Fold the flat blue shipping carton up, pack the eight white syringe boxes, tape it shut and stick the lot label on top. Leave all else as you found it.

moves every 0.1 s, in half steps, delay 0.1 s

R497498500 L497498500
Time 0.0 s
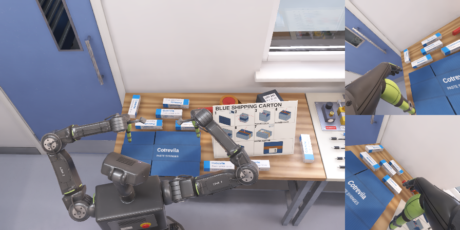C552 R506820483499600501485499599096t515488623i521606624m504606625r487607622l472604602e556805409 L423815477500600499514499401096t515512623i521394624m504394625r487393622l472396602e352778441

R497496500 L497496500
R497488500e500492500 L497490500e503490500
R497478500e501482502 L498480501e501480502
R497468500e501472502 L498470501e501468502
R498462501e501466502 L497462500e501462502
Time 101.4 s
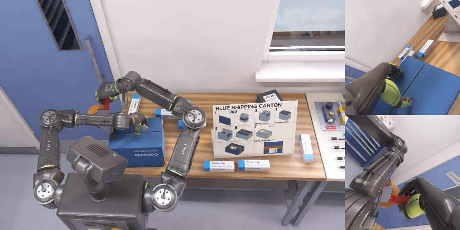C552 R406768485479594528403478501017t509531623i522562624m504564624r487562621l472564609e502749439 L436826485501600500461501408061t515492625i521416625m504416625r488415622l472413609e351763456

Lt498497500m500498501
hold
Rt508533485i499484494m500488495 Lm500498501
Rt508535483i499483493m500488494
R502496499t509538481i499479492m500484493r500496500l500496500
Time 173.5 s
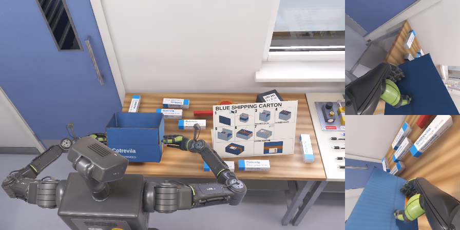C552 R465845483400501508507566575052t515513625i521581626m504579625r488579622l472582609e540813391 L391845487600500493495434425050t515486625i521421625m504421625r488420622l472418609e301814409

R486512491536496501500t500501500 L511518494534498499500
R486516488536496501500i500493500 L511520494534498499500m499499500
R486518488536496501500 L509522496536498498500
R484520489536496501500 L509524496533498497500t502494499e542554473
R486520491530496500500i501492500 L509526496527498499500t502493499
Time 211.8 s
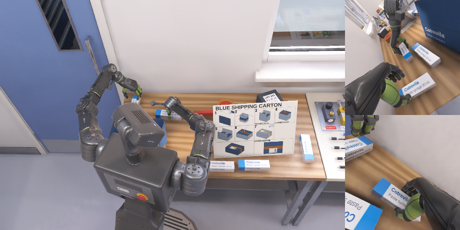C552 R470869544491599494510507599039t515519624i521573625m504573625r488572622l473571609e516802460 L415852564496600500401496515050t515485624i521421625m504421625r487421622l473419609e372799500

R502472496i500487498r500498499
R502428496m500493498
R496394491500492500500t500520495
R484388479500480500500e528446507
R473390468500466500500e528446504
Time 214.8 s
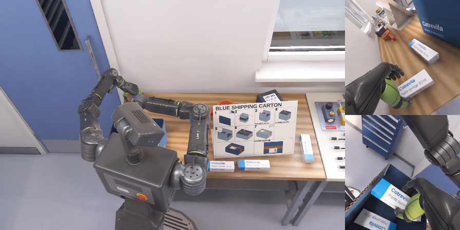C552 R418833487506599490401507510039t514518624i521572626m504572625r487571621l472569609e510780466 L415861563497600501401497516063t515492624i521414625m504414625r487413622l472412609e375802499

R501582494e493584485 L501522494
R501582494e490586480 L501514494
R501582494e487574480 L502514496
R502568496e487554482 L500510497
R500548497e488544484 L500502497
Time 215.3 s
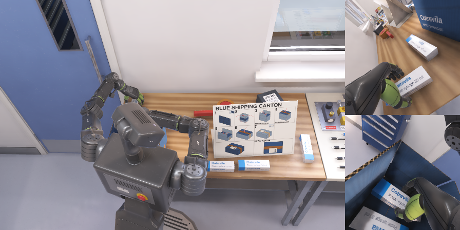C552 R418857487506599490401507510039t514518624i521572626m504572625r487571621l472569609e508802461 L415868563497600501401497515064t515493624i521414625m504414625r487413622l472411609e378805499

R505528496e495534486
R512516496i500489497m501494498l499499500
R521508494
R528504494
R531500494
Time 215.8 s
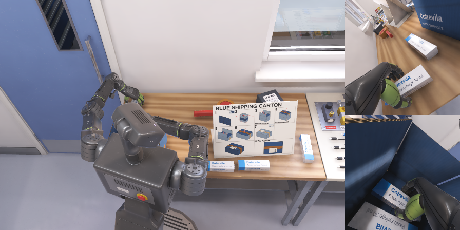C552 R420866486506599491401507511039t514518624i521572625m504571625r487571621l472569609e509810458 L415869563497600501401497515064t515493624i521414625m504414625r487413622l472411609e378805499

R534498495
R528500494
R519504495
R512506496
hold
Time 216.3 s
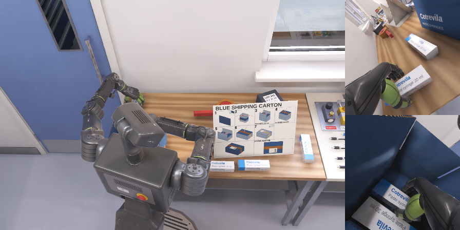C552 R427867486506599491401507511039t514518624i521572625m504571625r487571621l472569609e516810456 L415869563497600501401497515064t515493624i521414625m504414625r487413622l472411609e378805499

R502498496
hold
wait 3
L501496494
hold
L501496494
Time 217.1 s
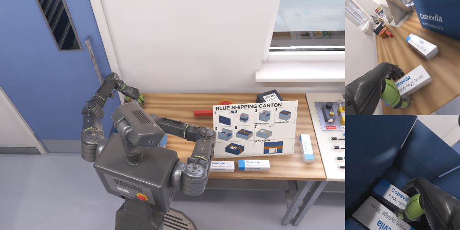C552 R428867485506599491401507511039t514518624i521572625m504571625r487571621l472569609e516811456 L415869563497600501401497516064t515493624i521414625m504414625r487413622l472411609e378805499

hold
hold
Rt499516497i500492499m500496499r500499500l501499500 Lt500494500i500506500m500506500r500506500l500504500
Rt500505500i500497500m500499500l500499500 Lt500488500i500512500m500512500r500512500l500510500
Rt500499500i500501500m500501500r500501500l500501500 Lt500488500i500512500m500512500r500512500l500510500
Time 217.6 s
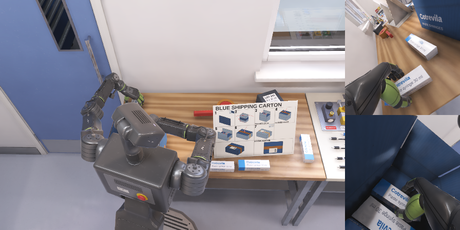C552 R428867485506599491401507511039t514518624i521572626m504572625r487571621l472569609e516811456 L415869563497600501401497515057t515490624i521417626m504417625r487416622l473414610e378805499

Rt500497500i500503500m500503500r500503500l499503500 Lt500489500i500507500m500507500r500510500l500510499
Rt500496500i500505500m500505500r500506500l500505500 Lt500497500m500501500l500507500
Ri500506500m500506500r500506500l500511500 Lt501490498i499505499m500502499r500502500
Ri500504500m500504500r500505500 Lt501482496i499509498m500504498r500503499
Lt501482496
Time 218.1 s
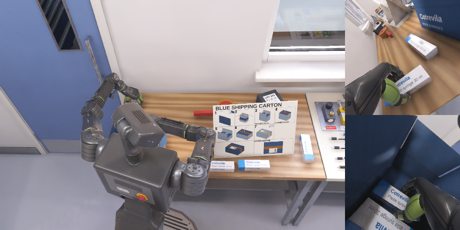C552 R428867485506599491401507511049t515514625i521578626m504578625r487578621l472578609e516811456 L415869563497600501401497516040t516481624i521426625m504426625r487427622l473427609e378805499

Rt501499500 Lt501480496i500512498m500507499l500503500
Lt500481496
R503490498
R502446499
R502400499
R502378499t500501500
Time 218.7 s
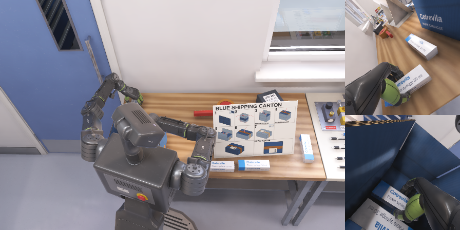C552 R428862486506599491401507510051t515513625i521579626m504579625r487579621l472581609e517808457 L415869563497600501401497515038t516480624i521427625m504427625r487427621l473430609e378805499

R502376499e505420526
R503378498e504412525
R509384496500502500500e507430515 L502488496
R533404490500510500500 L501446494
R559420485500516500500 L501400492
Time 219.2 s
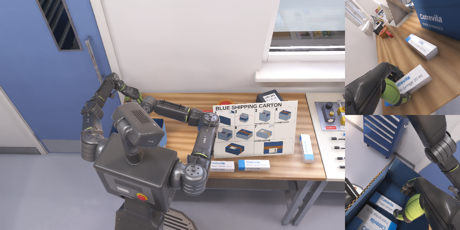C552 R429830485506599491401507511050t515514625i521579626m504579625r487579621l472581609e520789462 L415868563497600501401497515038t516480624i521427625m504427625r487427621l473430609e378805499

R584444479498524501500 L509380476
R605462476498530501500 L516382458t499481495r501502500e446468488
R615470473500532500500 L521388441e445464487
R618474473499532498500 L524390432498498501500e451468485
R616480474499532498500 L524396426e462474486
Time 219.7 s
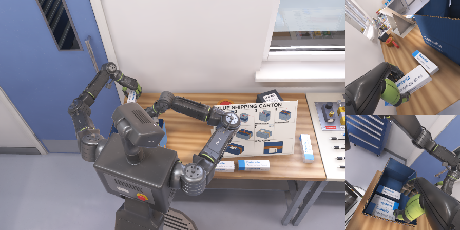C552 R452816480503599490406506534050t515514625i521579626m504579625r487579621l472581609e544782452 L418840555497600501401496515038t515480624i521427625m504427625r487427622l473430609e362796496

R618488473499532498500 L526400425499498498500e469474489
R615502473500532500500 L528418418
R615516473500532500500 L532438410
R617526472500534500500 L537464397
R615532473499534498500 L542484387499498498500
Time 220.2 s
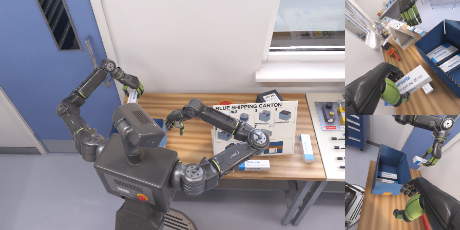C552 R484815474499600490421506561050t515514625i521579626m504579625r487579621l472581609e568782426 L425816534496600501401496514038t515480624i521427625m504427625r488427622l473430609e352790492

R615534473499532498500 L544494383
R613534474500532500500e528496378 L543498382
R613534474500532500500e519486380 L543498382
R615534473500532500500 L543498382500498500500
R613534474500532500500 L543498382
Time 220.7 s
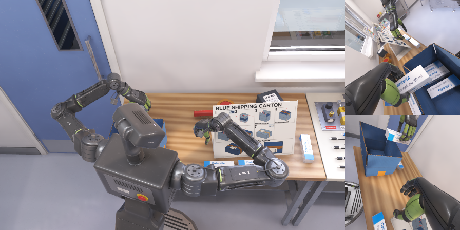C552 R515824467496599491444505583050t515514625i521579626m504579625r487579621l472581609e578782392 L437815503496600501401496513038t515480624i521427625m504427625r488427622l473430609e348790489

R613532474499532498500 L539498390e529500521
R613532474499532498500 L522498433
R612534475502534499500 L506498478
R611534474502534499500
R611532474499532498500
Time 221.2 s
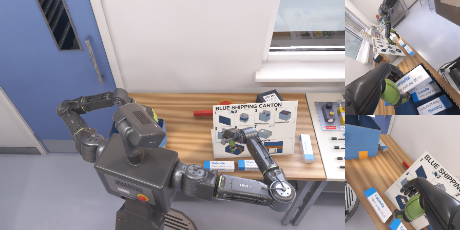C552 R544833461493599492469506595050t515514625i521579626m504579625r487579621l472581609e576778368 L445814481496600502401496512038t515480624i521427625m504427625r488427622l473430609e353790492

R617536472499534498500 L497498500499500498500
R617542472502534499500
R589556478502526499500
R550562487499516498500
R519540495
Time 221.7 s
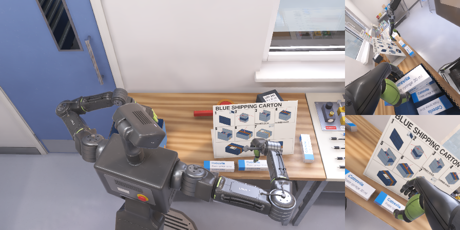C552 R577846454491599495502505600050t515514625i521579626m504579625r487579621l472581609e573775360 L445815481497600501401497512038t515480624i521427625m504427625r488427622l473430609e353790492

R502510499502502499500
hold
R496496498
hold
hold
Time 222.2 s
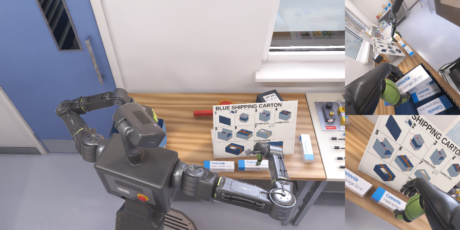C552 R580851453491599496505505600050t515514625i521579626m504579625r487579621l472581609e574776361 L445815481497600501401497512038t515480624i521427625m504427625r488427622l473430609e353790492

R497498502
R495498504 L496500501
hold
hold
hold
